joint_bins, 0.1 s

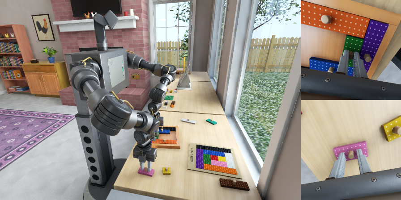R joints 78 45 -120 115 -58 -23 70, 382 -313 752, 0 0 -100, 100 -8 0, 28. L joints 77 -6 -115 98 -68 -16 111, 370 -12 764, 0 0 -100, -99 -13 0, 12. Torso joints 746. Base. Camera 580 -910 1382, -24 90 -37, 97 24 -4

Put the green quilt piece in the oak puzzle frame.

128 128 128 128 128 128 128 64 128 128 128 128 128 128 128 0 128 128 128 128
